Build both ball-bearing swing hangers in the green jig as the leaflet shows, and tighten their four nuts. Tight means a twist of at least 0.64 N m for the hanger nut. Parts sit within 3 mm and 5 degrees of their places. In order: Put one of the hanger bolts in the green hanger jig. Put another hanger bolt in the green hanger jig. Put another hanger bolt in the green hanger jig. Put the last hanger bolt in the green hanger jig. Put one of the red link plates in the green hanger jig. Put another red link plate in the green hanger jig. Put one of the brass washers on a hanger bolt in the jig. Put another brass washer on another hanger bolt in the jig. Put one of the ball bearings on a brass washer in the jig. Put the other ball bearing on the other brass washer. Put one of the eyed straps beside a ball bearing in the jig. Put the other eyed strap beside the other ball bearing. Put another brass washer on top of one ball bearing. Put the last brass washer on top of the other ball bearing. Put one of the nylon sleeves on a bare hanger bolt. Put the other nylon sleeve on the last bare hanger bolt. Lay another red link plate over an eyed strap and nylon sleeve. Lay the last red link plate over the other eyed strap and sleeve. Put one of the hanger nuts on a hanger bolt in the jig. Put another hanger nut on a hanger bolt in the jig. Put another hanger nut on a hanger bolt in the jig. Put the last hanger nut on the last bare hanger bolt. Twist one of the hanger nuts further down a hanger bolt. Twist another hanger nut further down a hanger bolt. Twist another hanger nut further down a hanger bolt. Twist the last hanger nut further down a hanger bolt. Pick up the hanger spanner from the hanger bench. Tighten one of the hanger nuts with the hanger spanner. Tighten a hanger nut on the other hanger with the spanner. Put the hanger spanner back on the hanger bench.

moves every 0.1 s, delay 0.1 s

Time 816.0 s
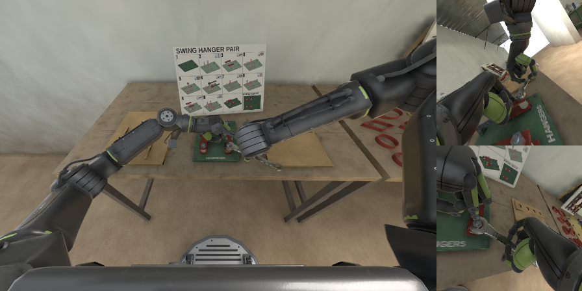C550 R529608328501600500549499587003t517533606i518560608m506544567r490541559l478541554e584524305 L510602343562579499421562500000t521456580i518456623m506456574r490460566l477461560e409590294 E500550

Rm500500503l501499502 L499493504i502508496
Rr500500502l501499502 L499495508i502507496
Rm500500502 L499499511i499498501
L499503511i499495503
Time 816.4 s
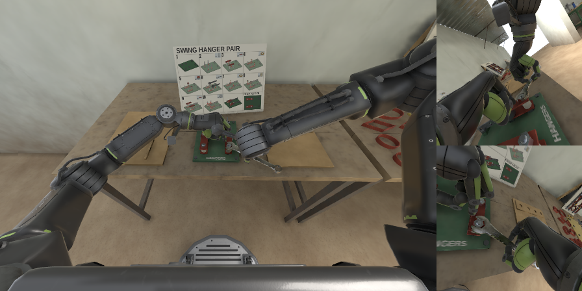C550 R530609328501600500549500587004t517533607i518560608m506543569r490541562l479540556e584524305 L510601345561579499421561500000t521456580i519464619m506456574r490460566l477461560e410589295 E500550

L500507506i499494503
L500510501i499496502
L500512499i500498501e501503499
L500511499
